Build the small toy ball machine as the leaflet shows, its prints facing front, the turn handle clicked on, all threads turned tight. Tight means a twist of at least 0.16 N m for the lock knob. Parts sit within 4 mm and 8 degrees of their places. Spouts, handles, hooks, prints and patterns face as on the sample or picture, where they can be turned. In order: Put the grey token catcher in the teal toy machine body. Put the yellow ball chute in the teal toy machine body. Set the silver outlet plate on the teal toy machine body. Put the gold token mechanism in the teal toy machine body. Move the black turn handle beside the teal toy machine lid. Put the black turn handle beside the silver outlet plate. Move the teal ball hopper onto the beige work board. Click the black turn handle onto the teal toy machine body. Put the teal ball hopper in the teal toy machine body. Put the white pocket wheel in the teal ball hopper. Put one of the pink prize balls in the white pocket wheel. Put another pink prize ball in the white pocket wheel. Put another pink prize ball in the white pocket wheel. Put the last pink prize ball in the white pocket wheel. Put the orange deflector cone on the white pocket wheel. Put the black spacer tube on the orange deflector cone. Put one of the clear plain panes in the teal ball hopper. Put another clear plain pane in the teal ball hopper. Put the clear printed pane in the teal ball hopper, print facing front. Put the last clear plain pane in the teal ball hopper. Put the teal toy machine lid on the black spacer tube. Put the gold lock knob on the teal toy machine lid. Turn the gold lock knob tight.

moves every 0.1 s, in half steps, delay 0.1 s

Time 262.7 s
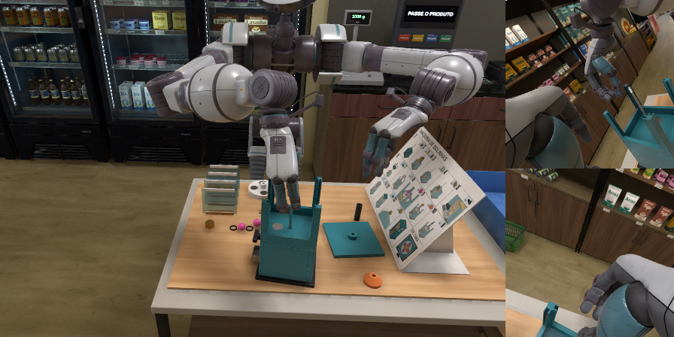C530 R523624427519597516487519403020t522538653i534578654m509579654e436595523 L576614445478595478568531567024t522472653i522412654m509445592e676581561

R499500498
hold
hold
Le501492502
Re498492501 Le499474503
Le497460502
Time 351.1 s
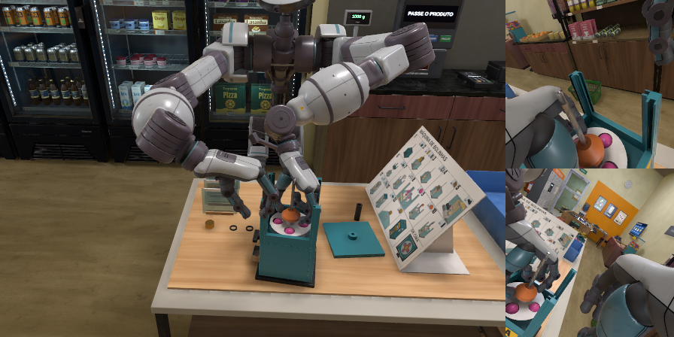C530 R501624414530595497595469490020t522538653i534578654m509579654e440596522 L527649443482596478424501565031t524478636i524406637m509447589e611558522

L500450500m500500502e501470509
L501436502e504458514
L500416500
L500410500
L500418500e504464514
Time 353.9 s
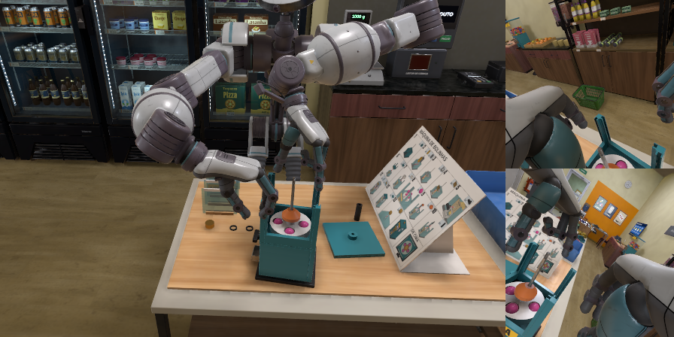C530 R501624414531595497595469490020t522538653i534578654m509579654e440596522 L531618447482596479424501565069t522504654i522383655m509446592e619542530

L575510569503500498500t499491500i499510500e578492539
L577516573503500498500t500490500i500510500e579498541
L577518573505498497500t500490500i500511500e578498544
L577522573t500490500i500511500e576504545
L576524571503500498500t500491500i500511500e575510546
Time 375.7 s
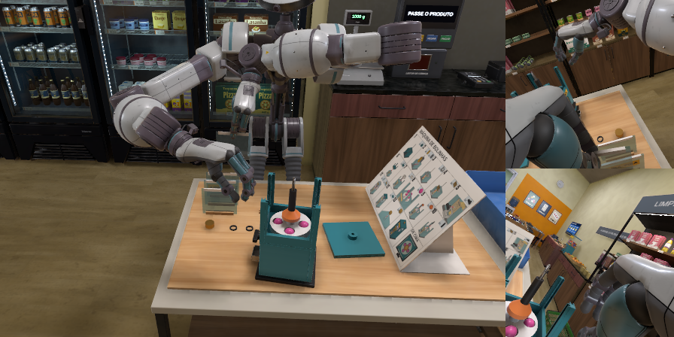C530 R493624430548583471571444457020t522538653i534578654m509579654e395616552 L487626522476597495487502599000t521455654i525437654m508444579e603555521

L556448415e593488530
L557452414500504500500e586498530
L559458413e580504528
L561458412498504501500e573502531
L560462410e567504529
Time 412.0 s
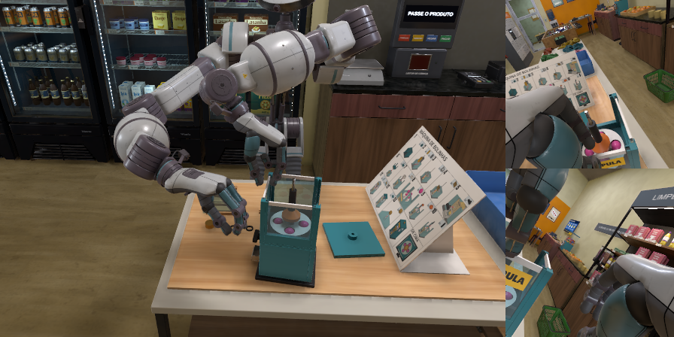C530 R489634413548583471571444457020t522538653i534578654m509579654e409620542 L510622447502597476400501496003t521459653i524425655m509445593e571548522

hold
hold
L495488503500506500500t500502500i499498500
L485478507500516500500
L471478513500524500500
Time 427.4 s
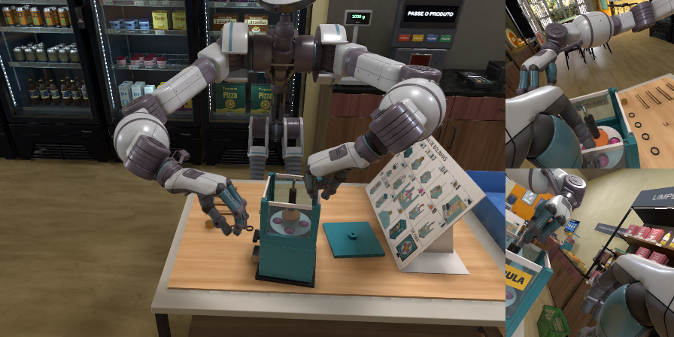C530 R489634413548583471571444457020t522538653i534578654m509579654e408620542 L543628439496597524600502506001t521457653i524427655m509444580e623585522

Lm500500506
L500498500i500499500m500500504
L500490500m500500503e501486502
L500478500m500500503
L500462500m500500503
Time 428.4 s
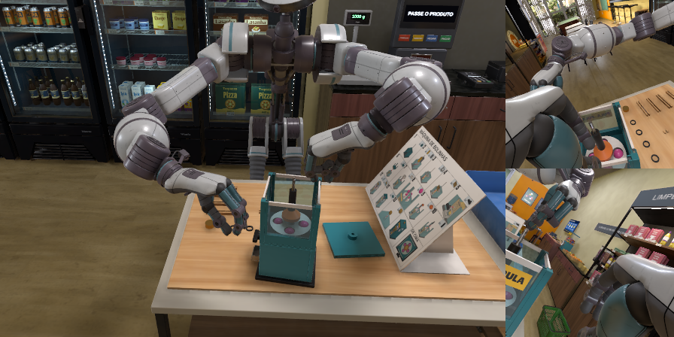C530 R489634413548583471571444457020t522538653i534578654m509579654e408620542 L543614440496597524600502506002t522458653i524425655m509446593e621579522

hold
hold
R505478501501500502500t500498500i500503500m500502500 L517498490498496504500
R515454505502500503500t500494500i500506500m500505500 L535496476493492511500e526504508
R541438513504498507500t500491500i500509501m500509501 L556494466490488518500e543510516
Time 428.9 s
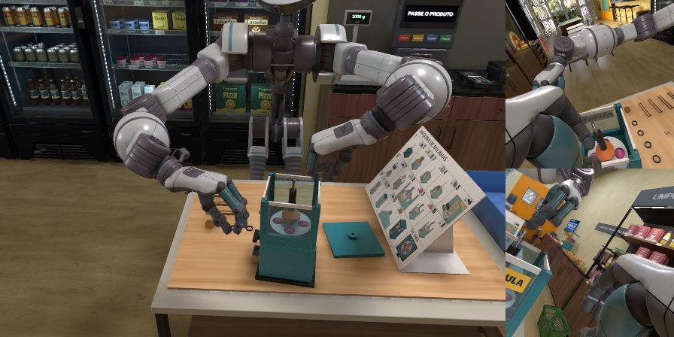C530 R489632413547583471571445456022t522537653i534579654m509580654e408619542 L545614438494597523600504508002t522458653i524425655m509446593e622579522

R569440521505498509500t500491500i500509501m500509501 L567494459488486523500e545520517
R592452528506498510500m500506500 L576498452485484525500e549530519
R599460531506498510500 L579494445483482527500e547530520
R603472535506498510500 L581492444482482528500e545530520
R604478540506498510500t500499500e525458476 L580496447482482528500e539534518
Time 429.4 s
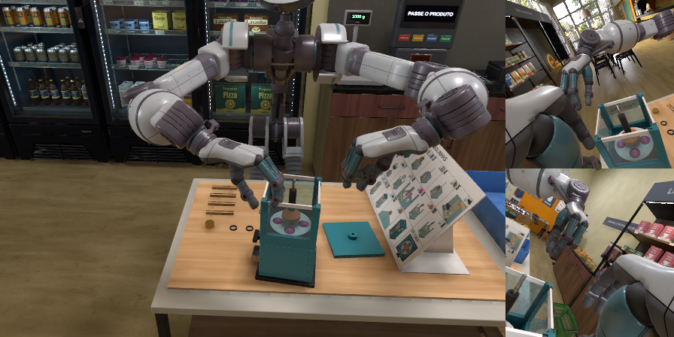C530 R509619419541588476576453455042t521527653i534589655m509589654e411608537 L562612425472595509595526519002t522458653i524425655m509446593e633584526

R604478544506498510500e526456477 L580494447481482526500e534532517
R602478548506498510500e529456478 L578494448481482526500e528530516
R602486555506498510500e528464481 L568496454483484522500
R598486557506498510500e529462482 L558498460485486518500
R594488562506498510500e532462480 L541496471487488513500
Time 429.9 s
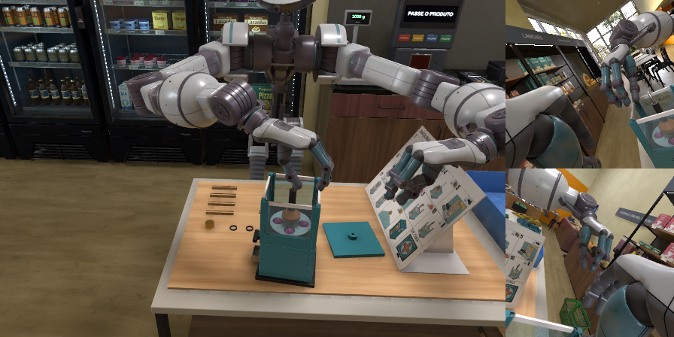C530 R535614432532593482581463454042t521527653i534589655m509589654e418597532 L581610412451587489583550526002t522458653i524425655m509446593e640591530

R590490567506498510500e532464483 L528500481491492508500
R589492573506496510500e534464482 L514500489496496505500
R587494574506496510500e536464483 L504498495
R584508573506498510500e539472483
R581518572505498509500e543478483
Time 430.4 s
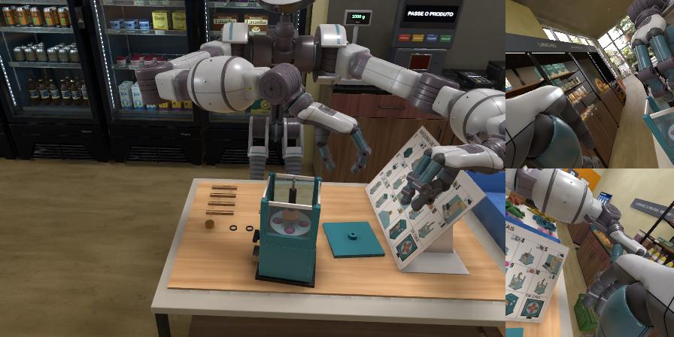C530 R561613452523597488585474454042t521526653i534589655m509589654e429586526 L586610408447583482578556528002t522458653i524425655m509446593e641594530

R574544567506498510500 L500500500
R564566559506498510500
R554584547506498510500
R542596535505498511500e537526487
R530606526505498511500e533530489
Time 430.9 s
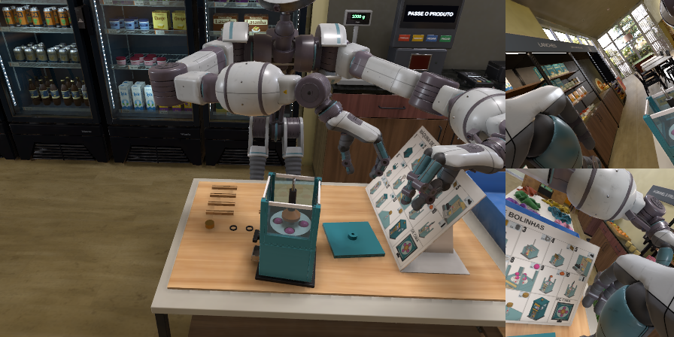C530 R575628465515599493587483454042t521526653i534589655m509589654e437587523 L586610408447583482578556528002t522458653i524425655m509446593e641594530

R523608519506498510500e528536492
R514610512505498509500e526542493
R511610507505498509500e523544495
R505606501503498510500e526542496
R503596501503498510500e524540497
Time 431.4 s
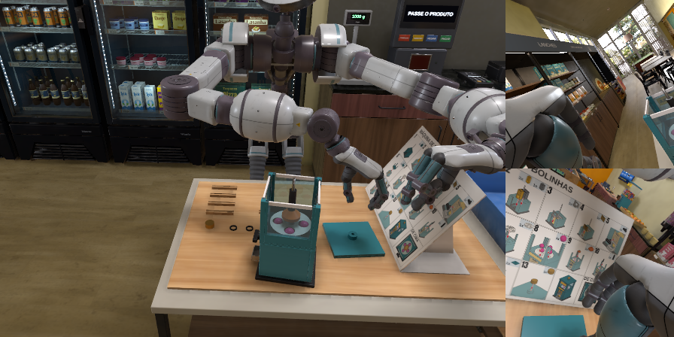C530 R580656469506600498589494455042t521526653i534589655m509589654e445597520 L586610408447583482578556528002t522458653i524425655m509446593e641594530

R503576501504498507500e521532499
R501560502503498505500
R501530497
hold
R500500500
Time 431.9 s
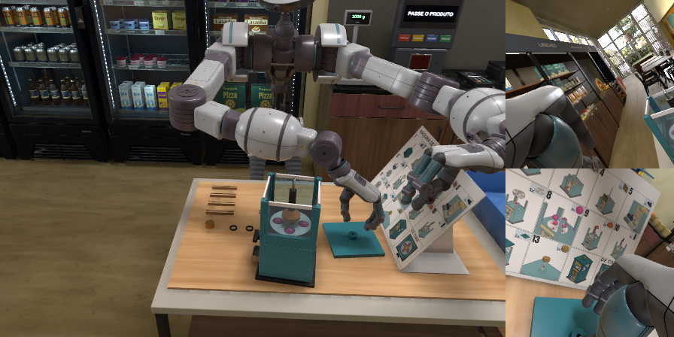C530 R580672469501600500590499456042t521526653i534589655m509589654e450605520 L586610408447583482578556528002t522458653i524425655m509446593e641594530

hold
R498502501
R493516497501500502500
R488532496
R490544495
R492546495498502501500
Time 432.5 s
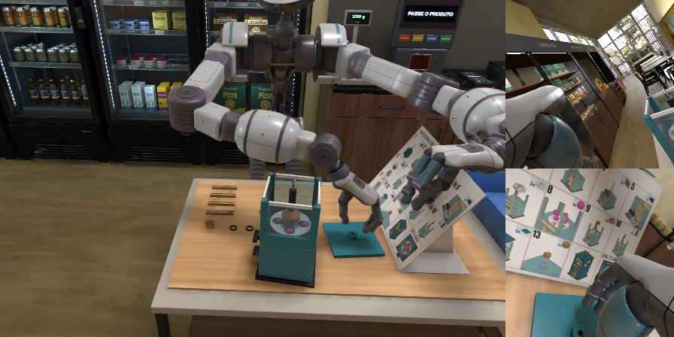C530 R579675469500600500590500456042t521526653i534589655m509589654e449606521 L586610408447583482578556528002t522458653i524425655m509446593e641594530

R496540498e501514502
R498526501
R500512500
hold
Ri500501500
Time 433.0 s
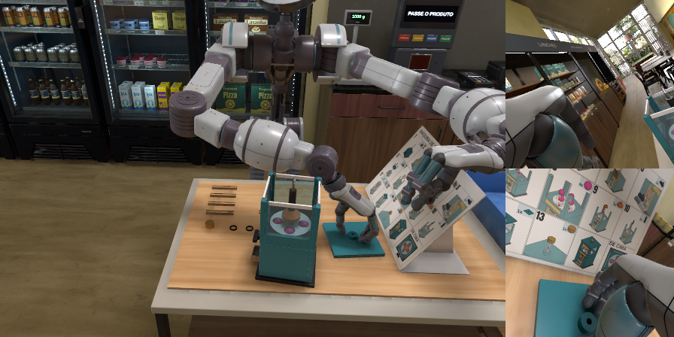C530 R578683469500600500590500456042t521526653i534589655m509589654e449610521 L586610408447583482578556528002t522458653i524425655m509446593e641594530

hold
R500502500t500502500i500497500m500498500
Rt500505500i500494500m500495500
Rt500505500
Rt500505500i500493500m500495500
Rt500504500i500493500m500495500
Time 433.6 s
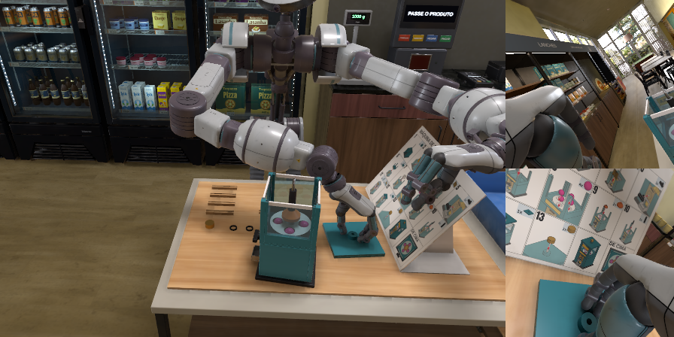C530 R578683469500600500590500456032t521531653i534584655m509584654e449610521 L586610408447583482578556528002t522458653i524425655m509446593e641594530

Rt500504500i500493500m500495500
Rt500504500i500493499m500495500
Rt500504500i500493499m500495500
Rt500505500i500498499m500495500
Rt500505500m500495500
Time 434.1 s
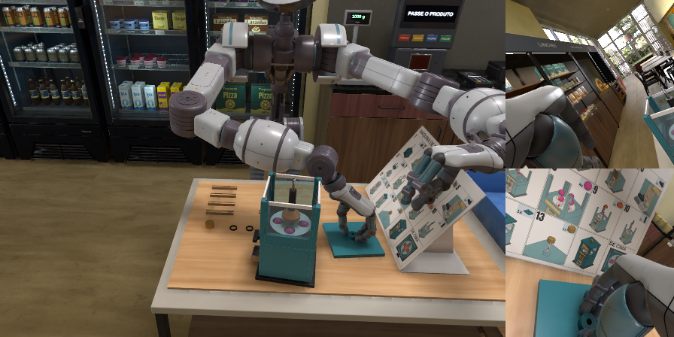C530 R578683469500600500590500456020t522536654i535577655m509577655e449610521 L586610408447583482578556528002t522458653i524425655m509446593e641594530

Rt500506499i499495499m500498499
Rt502519494i498488497m500492496
Rt503532488i497482494m499485493
Rt504536485i496480493m499483492
Rt504536485i496480492m499482492
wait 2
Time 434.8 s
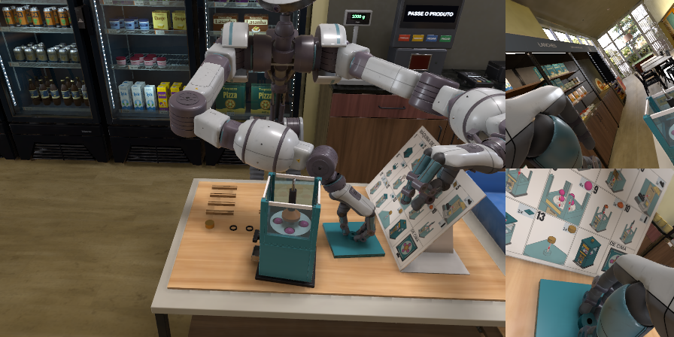C530 R578683469500600500590500456015t521539653i535575655m509575654e449610521 L585610408447583482578556528002t522458653i524425655m509446593e641594530

Ri496480493
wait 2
R500492500
R500480500
R502466499t505533487i496482493m499484492
R500460500500502500500t503526491i496485494m499487494
R500472500i496484494
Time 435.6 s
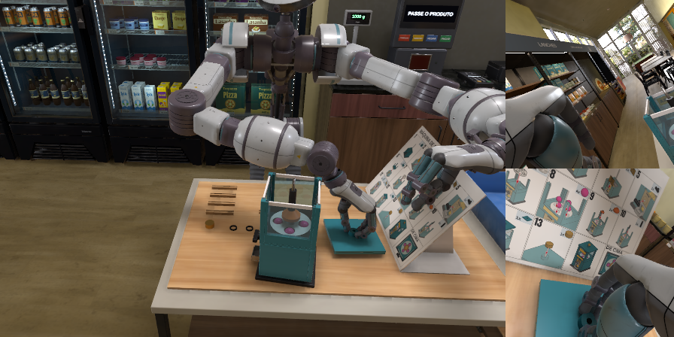C530 R578678469500600500590500456015t522540653i535575655m508575654e449608521 L586610407447583482578556528002t522458653i524425655m509446593e641594530

Rt503530488i496482493m500485493
R500500500t504534486i497480492m500484492
Rt504535485i497479492m500483492
R500496500m499483492
R500484500
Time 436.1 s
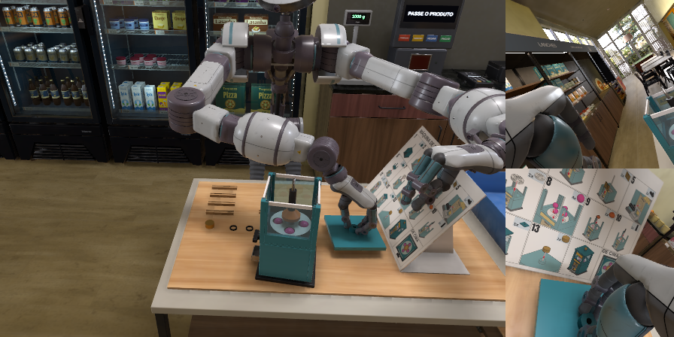C530 R578676469500600500589500455015t522540653i535574655m509575654e448607521 L586610407447583482578556528002t522458653i524425655m509446593e641594530

R500468500500502500500e498478497
R500448500500504500500e500466496
R500430500500504500500e495458496
R500412500500506500500e495452496
R498402501500506500500e495446496
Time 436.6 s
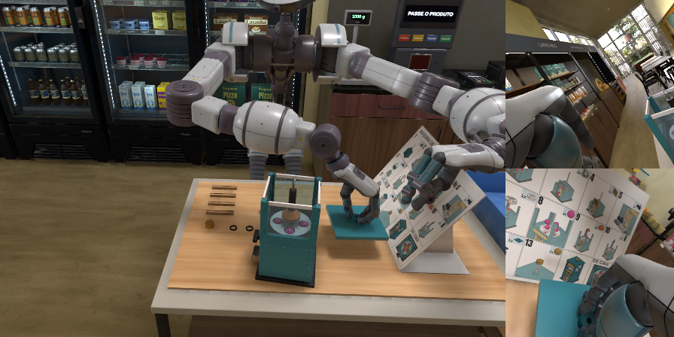C530 R578662468500600500588500452015t522540653i536574655m509575654e447598520 L586610408447583482578556528002t522458653i524425655m509446593e641594530

R497392499500506500500e496442498
R496392498e496442500
R490394495502504499500e494444501
R483396492502504499500e489446505
R473398486502504499500e481454507
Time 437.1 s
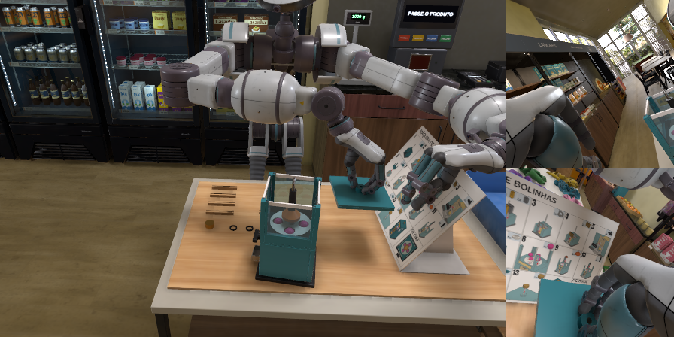C530 R576637468501600500586499449015t522540653i536574655m509575654e446586520 L586610408447583482578556528002t522458653i524425655m509446593e641594530

R463400481500504500500e477454509
R448412476500506500500e470462511
R437420470e463466516
R426434463502504499500e455478518
R417450459502504499500e455484518
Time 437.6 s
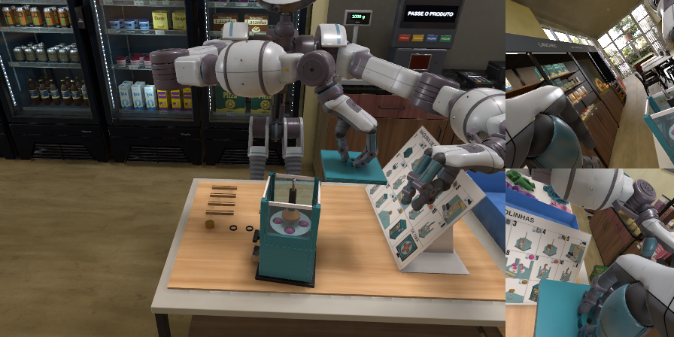C530 R564614462501600500584499446015t522540653i536574655m509575654e439576523 L586610408447583482578556528002t522458653i524425655m509446593e641594530

R410468456502504499500e450498518
R408476453499504498500e451496520
R405494452500506500500
R408494453500506500500
R418506461500506500500
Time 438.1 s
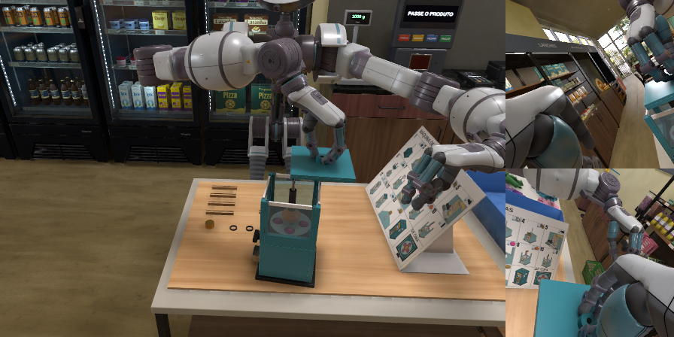C530 R538607449502600500581498442015t522540653i536574655m509575654e425575528 L586610408447583482578556528002t522458653i524425655m509446593e641593530

R431508467500506500500 Lt500500501
R449506475
R466504483e489500505
R483500492e493494504
R495500499498502501500
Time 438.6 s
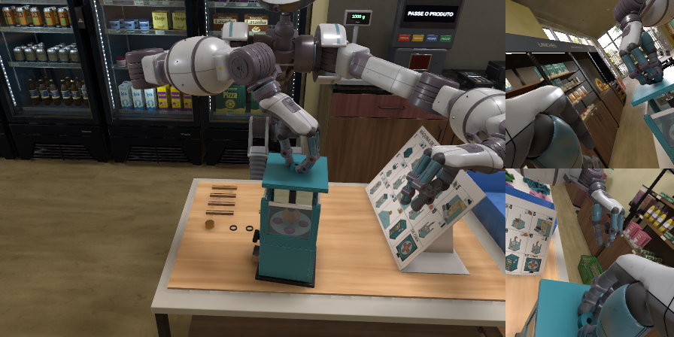C530 R526609443503600500580498440015t522540653i536574655m509575654e420577531 L585610407447583482578556528002t522459654i524425655m509446593e641594530

hold
R500502500
hold
R499504498
R498514501500502500500
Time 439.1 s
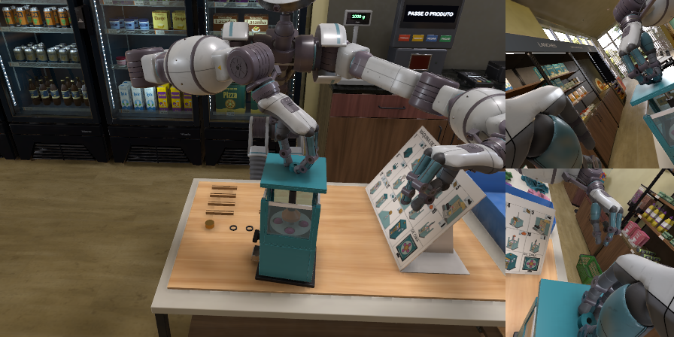C530 R526609443502600500579498439015t522540653i536574655m509575654e419577531 L586610407447583482578556528002t522459654i524425655m509446593e641594530

R498516501500504500500
R498514501498504501500t505534486m499482491
R500510500
R501508502
R501510502
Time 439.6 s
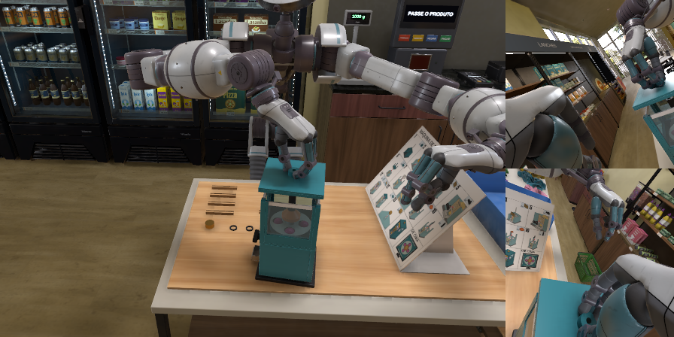C530 R525613443502600499578498437015t523540653i536575655m509575654e418578531 L586610408447583482578556528002t522459654i524425655m509446593e641594530

R500516500
R500520500
R500520500
R500516500
R500512500
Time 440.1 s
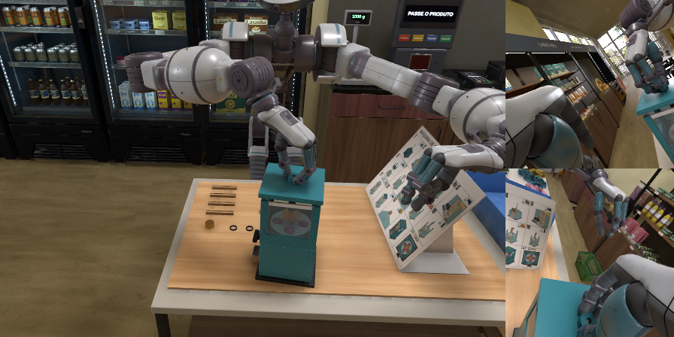C530 R525617443502600499578498437015t523540653i536575655m510575654e418581531 L586610408447583482578556528002t522459654i524425655m509446593e641594530

R500510500
R500510500
R500506500
hold
hold
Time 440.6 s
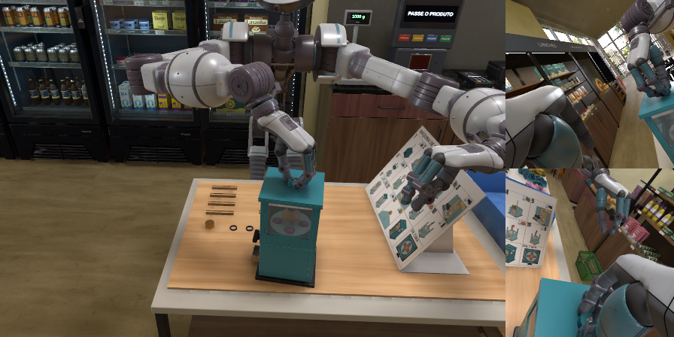C530 R525620443502600499578498437015t523540653i536575655m510575654e418582532 L586610408447583482578556528002t522459654i524425655m509446593e641594530

hold
R500500500500498500500
hold
R500500500500498500500
R500502500500498500500
R500506500
R500510500i494479491e498498501
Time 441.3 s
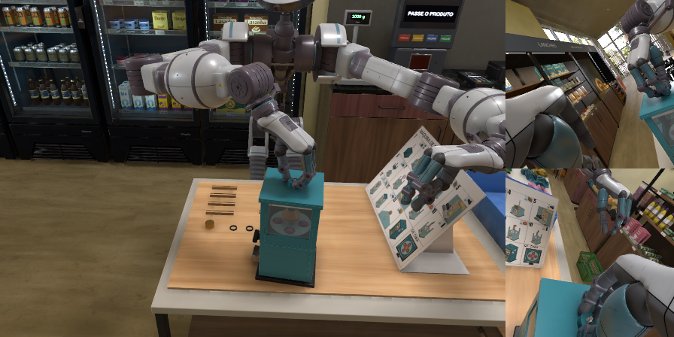C530 R525620443502600499579498439015t523540653i536575655m510575654e418583531 L586610408447583482578556528002t522459654i524425655m509446593e641594530

R500510500
R498506501
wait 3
R500502500t501518494i498489496m499491496
Rt501500500i500499500m500499500
Rt500499500i500501500m500501500
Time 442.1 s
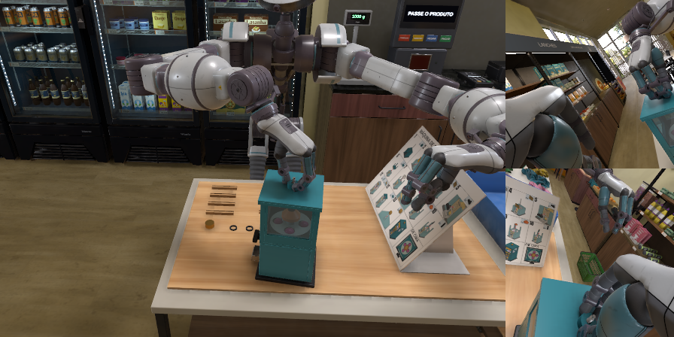C530 R525622443502600499579498439016t523539653i534575655m509575654e417583532 L586610408447583482578556528002t522459654i524425655m509446593e641594530

hold
Rt500500499i499501500m500501500
Rt500499500m500501500
Rt500495500i499505500m500505500
Rt499492500i499510499m500510499
Rt499491500i499510499m500510499
Rt499492500i500505499m500505500
